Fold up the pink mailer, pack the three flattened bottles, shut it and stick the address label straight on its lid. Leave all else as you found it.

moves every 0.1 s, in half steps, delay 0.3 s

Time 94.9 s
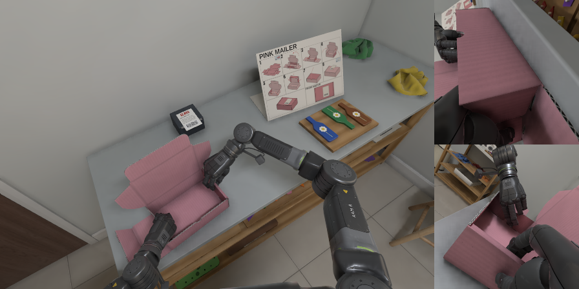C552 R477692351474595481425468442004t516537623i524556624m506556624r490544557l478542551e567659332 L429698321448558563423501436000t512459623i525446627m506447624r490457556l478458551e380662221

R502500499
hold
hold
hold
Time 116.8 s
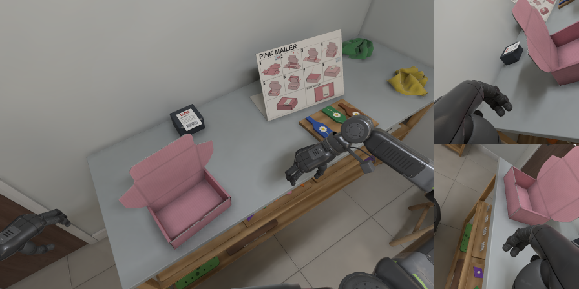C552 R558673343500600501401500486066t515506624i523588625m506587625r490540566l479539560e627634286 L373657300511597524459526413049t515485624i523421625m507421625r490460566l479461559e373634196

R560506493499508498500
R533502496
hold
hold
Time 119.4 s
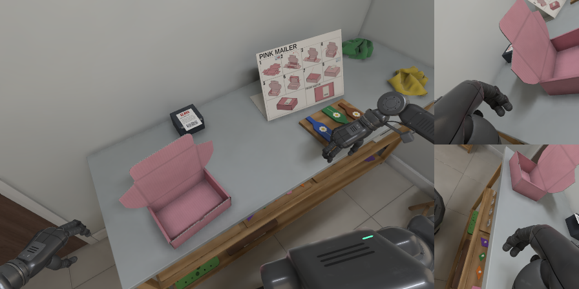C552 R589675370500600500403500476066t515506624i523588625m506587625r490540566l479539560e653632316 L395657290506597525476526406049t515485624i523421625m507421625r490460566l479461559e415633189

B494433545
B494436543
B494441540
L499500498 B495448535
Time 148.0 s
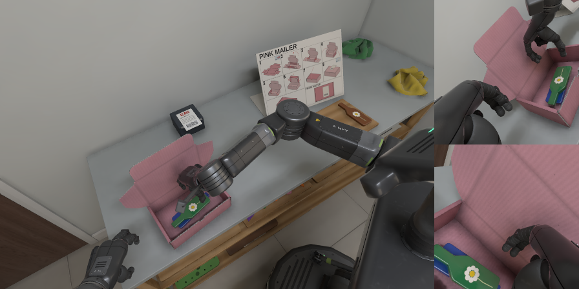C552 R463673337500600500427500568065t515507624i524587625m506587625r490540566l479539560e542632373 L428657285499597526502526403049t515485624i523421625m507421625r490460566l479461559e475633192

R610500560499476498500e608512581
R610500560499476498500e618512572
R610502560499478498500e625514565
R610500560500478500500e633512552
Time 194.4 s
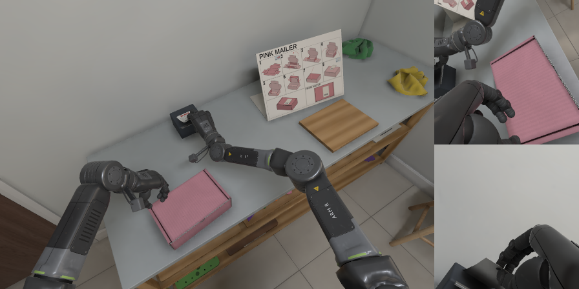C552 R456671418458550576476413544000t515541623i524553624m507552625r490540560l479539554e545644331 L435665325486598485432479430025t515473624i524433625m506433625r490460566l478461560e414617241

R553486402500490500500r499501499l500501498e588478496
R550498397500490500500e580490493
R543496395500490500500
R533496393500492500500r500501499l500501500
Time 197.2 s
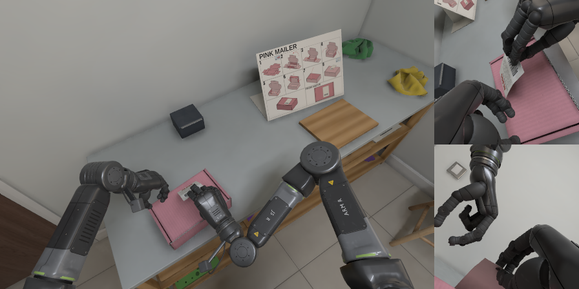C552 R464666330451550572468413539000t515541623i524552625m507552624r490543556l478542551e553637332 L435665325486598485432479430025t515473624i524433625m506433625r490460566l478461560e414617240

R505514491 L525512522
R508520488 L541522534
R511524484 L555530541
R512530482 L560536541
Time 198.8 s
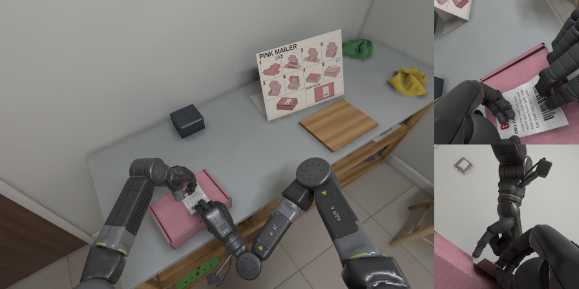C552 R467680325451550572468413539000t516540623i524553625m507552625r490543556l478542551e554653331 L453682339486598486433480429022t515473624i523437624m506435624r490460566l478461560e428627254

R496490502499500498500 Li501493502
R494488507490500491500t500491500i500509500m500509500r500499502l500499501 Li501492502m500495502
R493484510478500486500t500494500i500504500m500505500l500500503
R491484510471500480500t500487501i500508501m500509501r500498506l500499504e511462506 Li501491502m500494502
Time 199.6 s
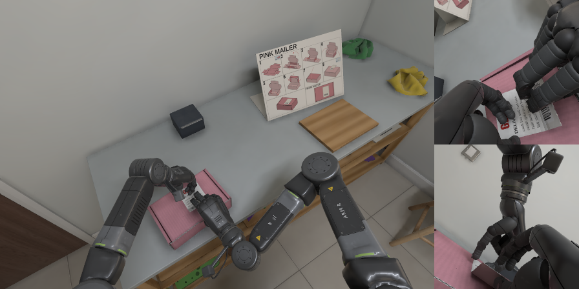C552 R465677328458567561459426553023t515526624i524564626m506564625r490541561l478541555e557646332 L453682339486598486433480429023t515473624i523436625m506435625r490460566l478461560e428627254

R498498501467500475500r500500502 Lm501494503
R504498494471498480500t499499500l501499502e504470498
R509496485477498484500t499500500r500501502 Li502488502m500493502
R516496477487500490500t500505500
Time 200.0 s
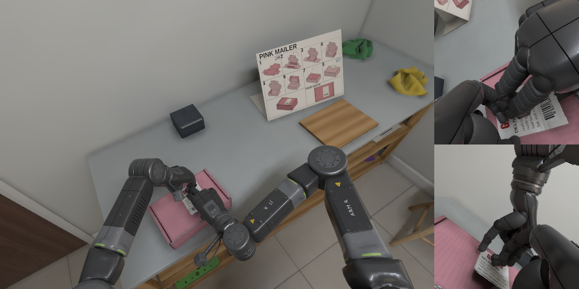C552 R465678328470583547449445566037t516517624i524569625m506569625r490539564l478540558e558642333 L453682339486598486433480429023t515473624i524436625m506434625r490460566l478461560e428627254

R520498471t500507500 Li501488501m500494502
R517498479t500507500 Li501488502
Rt500504500 Li501487502
hold
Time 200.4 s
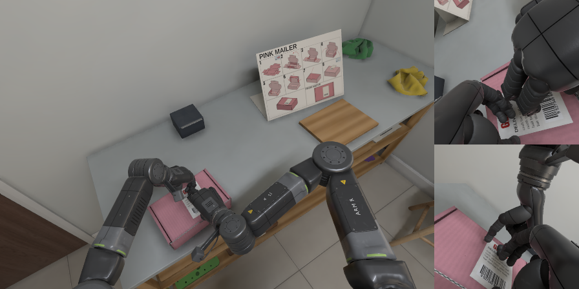C552 R467678325478591535444459572035t515519624i524569625m506569625r490540566l479539560e559637333 L452682339486598486433480429024t515473624i524435625m506433625r490460566l478461560e428627254

Li502487502
hold
R499498498 Li502486502
R504496500t500497500i500503500m500504500
R533482510t500495500i500505500m500505500
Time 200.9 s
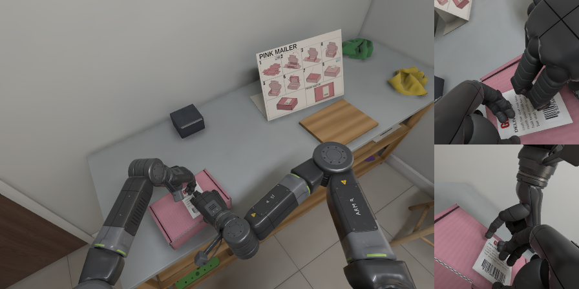C552 R469678323478591535444459572030t515524624i524569625m506569625r490540566l479539560e559638333 L452682339486598486433480429024t515473624i524435625m506433625r490460566l478461560e428627254

R563466524499496498500t500497500i500503500m500503500 L500514496
R583454533497488497500t500493500i500507500m500506500e631470483 L501502497i502486502m500494503
R583454535493478494500t500489500i500511500m500511500 L504488494i502486502
R576458532492472492500 L513480481e487494490
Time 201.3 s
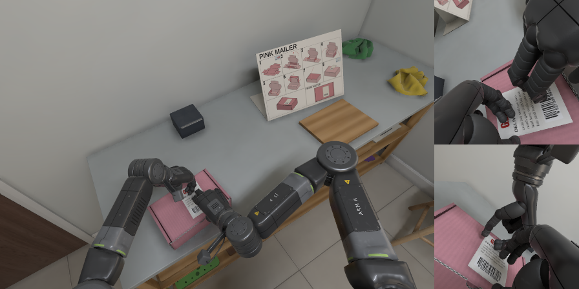C552 R472676324478591535444459572037t515521624i524573625m507573625r490540566l479539560e561637333 L452682339486598486433480429025t515473624i524434625m506433625r490460566l478461560e428627254

R567462527491468491500 L526478464m500498500
R559462524491466491500 L530486454i499507499m500504498
R554464524491466491500 L529502452i498511499m500505498
R553466525490466493500 L518520468i498511498m500505498
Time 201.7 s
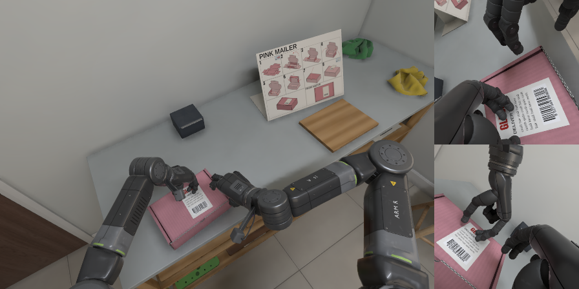C552 R488669331477593528432465564057t515511624i524583625m507583625r490540566l479539560e588633328 L454680337486598485433479429034t515473624i525421627m506427628r490460566l478461560e427626254

R554468528490466493500 L507526486i499506499
R553470527492468492500 L501522497
R547472523492470492500 L499516498
R538476516492476492500
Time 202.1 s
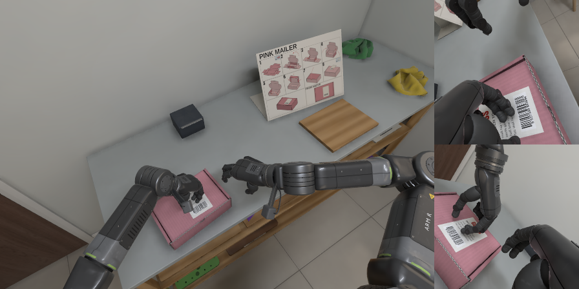C552 R499662336478596517417472549059t515510624i524584625m507584625r490540566l479539560e607632318 L459681330485598485433479429026t515474624i524432626m506433625r490460566l478461560e421624249

R527482512495480494500 L496510495m500499501
R513490505 L496498495i501497501m500498501
L497484493
L505474482i501497501m500498501
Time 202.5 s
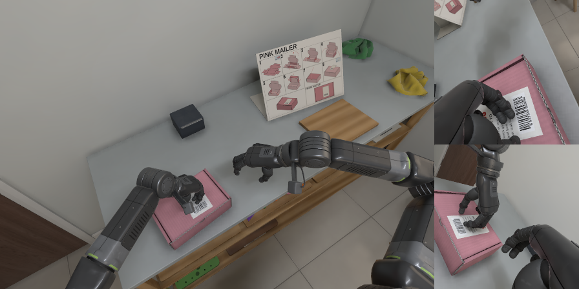C552 R509657340480598507408479533059t515510624i524584625m507584625r490540566l479539560e614633312 L459683330486598486433480429023t515474624i523435625m506435625r490460566l478461560e421626249

R500498496500500500500 L516472473i500499500
L524486465i500501500m500501500e490480487
L523504468e491488489
L514520478e493502494
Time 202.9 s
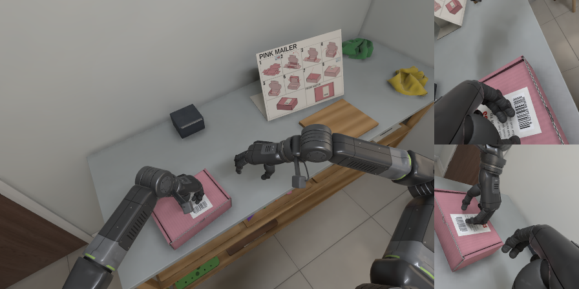C552 R509656341480598507407479531059t515510624i524584625m507584625r490540566l479539560e614633312 L460679328486598485433479429026t515473624i524432626m506432626r490460566l478461560e419623248

L506526489e498510501
L501522497
L499514498
L498512496m500499500
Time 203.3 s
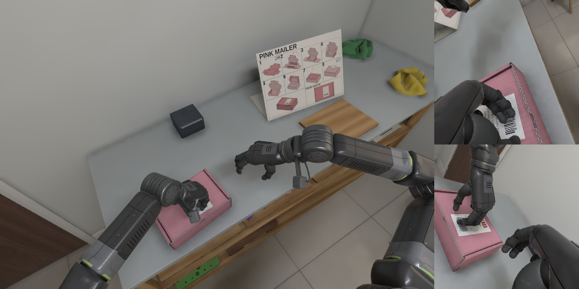C552 R509656341480598507407479531059t515510624i524584625m507584625r490540566l479539560e615633312 L463682324486598485433479429025t515473624i524433626m506433626r490460566l478461560e418622246

Li500498500
Li500497500
Li500496501m500497501
hold
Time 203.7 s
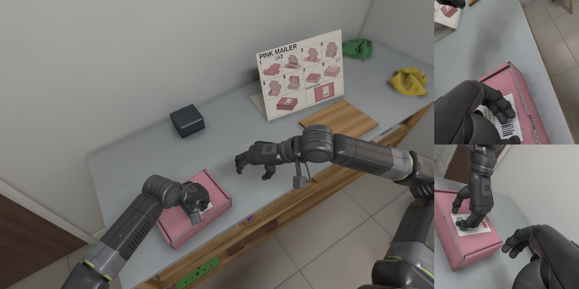C552 R509656341480598507407479531059t515510624i524584625m507584625r490540566l479539560e615633312 L464683324486598485433480429023t515473624i524436625m506435625r490460566l478461560e418623246

Lm500496501
Li500495501
L497494497
L496468495i501495502m501496502
L489442485504494498500t500506500i501489501m501491501
L475424463510482498500t500511500i500489500m500489500
L457432443515470495500t500516500i500487499m500486499e443446422
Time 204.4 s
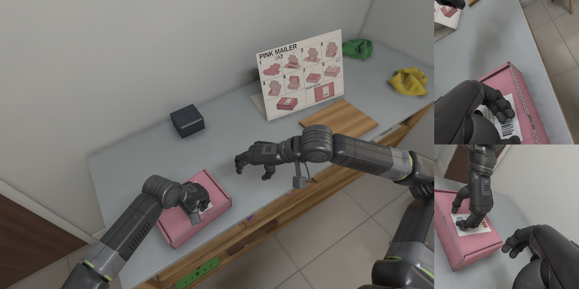C552 R509657341480598507407479531059t515510624i524584625m507584625r490540566l479539560e614633312 L464683324486598485433480429025t515473624i523434625m506433625r490460566l478461560e418623246

L448448433517466494500
L445466430518464492500
L448472431518464492500
L449472431518464492500e456474397
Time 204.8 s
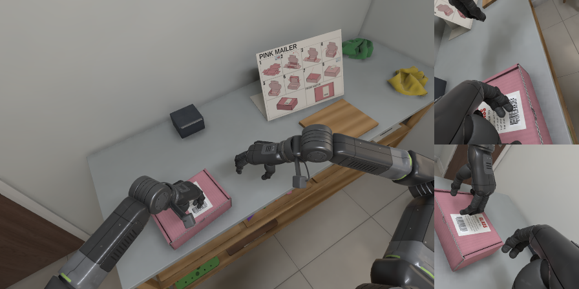C552 R509656341480598507407479531059t515510624i524584625m507584625r490540566l479539560e615633312 L458670317490599490443486419052t515486625i524419626m507419625r490460566l478461560e408613232

L449472431518464492500
L449474431518464492500
L449474431518464492500
L452474432518464492500
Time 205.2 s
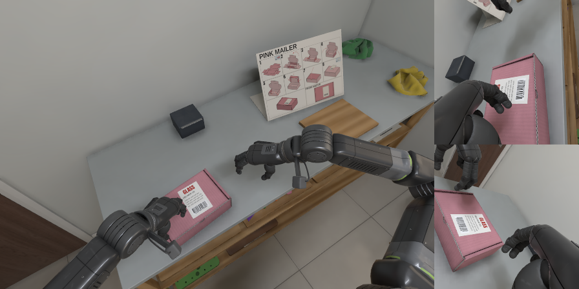C552 R509657341480598507407479531059t515510624i524584625m507584625r490540566l479539560e615633312 L448664304496600502464500407059t515490624i524416625m507415625r490460566l478461560e398608211

L454476435516466493500
L460478445513470494500e490506419
L468482457510478498500
L481488471508486499500
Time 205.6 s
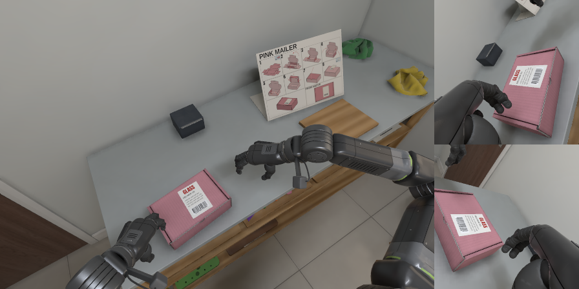C552 R509656341480598507407479531059t515510624i524584625m507584625r490540566l479539560e615633312 L438659291500599514488514402059t515490624i524416625m507415625r490460566l478461560e393610191

L491496484504492498500
L498498495
hold
hold
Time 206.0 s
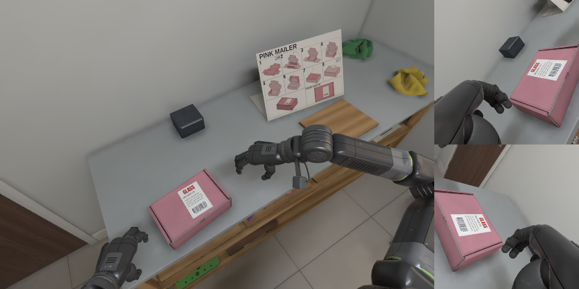C552 R509656341480598507407479531059t515510624i524584625m507584625r490540566l479539560e615633312 L433657284499598521501521402059t515490624i524416625m507415625r490460566l478461560e393611183

hold
hold
hold
hold
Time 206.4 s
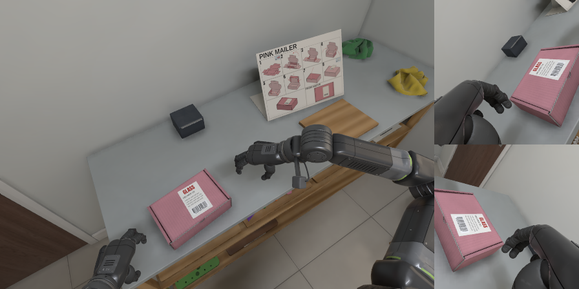C552 R509657341480598507407479531059t515510624i524584625m507584625r490540566l479539560e615633312 L433657284500598521503521402059t515490624i524416625m507415625r490460566l478461560e393611182

hold
hold
hold
hold
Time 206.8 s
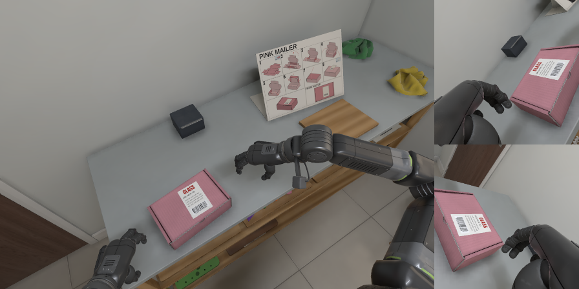C552 R509656341480598507407479531059t515510624i524584625m507584625r490540566l479539560e615633312 L433657284500598521503521402059t515490624i524416625m507415625r490460566l478461560e393611182

hold
hold
hold
hold
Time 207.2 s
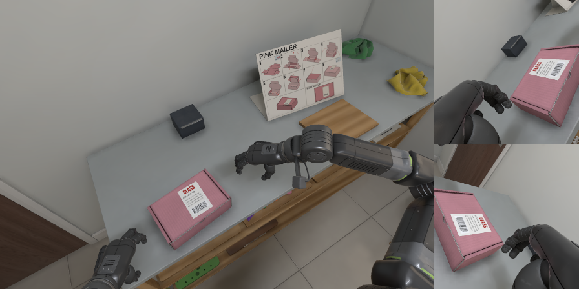C552 R509656341480598507407479531059t515510624i524584625m507584625r490540566l479539560e615633312 L433657284500598521503521402059t515490624i524416625m507415625r490460566l478461560e393611182

done
